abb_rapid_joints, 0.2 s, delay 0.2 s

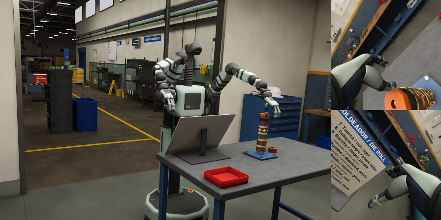R joints 161 -16 -66 129 -59 -17 -21, 386 -352 294, 0 0 -100, 100 0 0, 81, tips 13 -10 103, 18 89 104, 3 90 105, -11 90 102. L joints 142 1 1 76 4 -28 0, 658 206 274, 1 0 -100, -100 -5 -1, 55, tips 7 -11 104, 20 -79 106, 6 -79 106, -9 -33 56. Torso joints 679. Base. Camera 1774 -1179 546, -85 50 -16, 49 87 5
T_ROB_R: MoveAbsJ [161.1,-16.1,-66.3,129.4,-59.3,-17.1,-21.0], vmax, fine, tool0;
T_ROB_R: g_MoveTo 80.6;
T_ROB_R: Set_thumb [12.5,-10.3,103.3];
T_ROB_R: Set_index [17.7,89.0,104.3];
T_ROB_R: Set_middle [3.3,89.6,105.3];
T_ROB_R: Set_ring [-10.5,89.9,102.2];
T_ROB_L: MoveAbsJ [142.1,0.7,1.5,76.4,3.8,-28.1,0.2], vmax, fine, tool0;
T_ROB_L: g_MoveTo 55.2;
T_ROB_L: Set_thumb [7.3,-11.1,103.9];
T_ROB_L: Set_index [20.2,-78.9,105.5];
T_ROB_L: Set_middle [5.6,-78.8,105.6];
T_ROB_L: Set_ring [-8.8,-33.5,55.7];
Set_torso [678.5];
Set_base [0.0,0.0,0.0];

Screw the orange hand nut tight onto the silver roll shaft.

T_ROB_R: MoveAbsJ [161.1,-16.7,-66.0,129.4,-59.3,-17.1,-20.5], vmax, fine, tool0;
T_ROB_L: MoveAbsJ [147.5,3.2,-0.4,86.0,3.5,-24.2,-0.9], vmax, fine, tool0;
T_ROB_L: g_MoveTo 69.0;
T_ROB_L: Set_thumb [12.8,3.9,103.4];
T_ROB_L: Set_index [19.3,-78.8,105.5];
T_ROB_L: Set_middle [5.7,-79.0,105.6];
T_ROB_L: Set_ring [-8.8,-33.5,55.8];
Set_base [-0.3,-0.2,0.0];
